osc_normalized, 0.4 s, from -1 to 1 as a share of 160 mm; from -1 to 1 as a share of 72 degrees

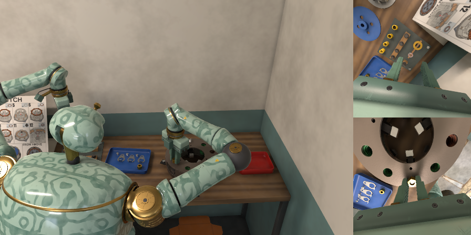R 484 -223 114, 0 0 -100, -55 -84 0, 18. L 503 268 200, 1 0 -100, 73 68 0, 44. Base. Camera -512 -495 991, 81 22 -55, 27 -96 2

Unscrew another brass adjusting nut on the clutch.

[0.003, 0.003, 0.001, 0.001, -0.001, 0.673, 1.00, 0.000, 0.000, 0.000, 0.000, 0.000, 0.000, 0.20, 0.000, 0.000, 0.000]
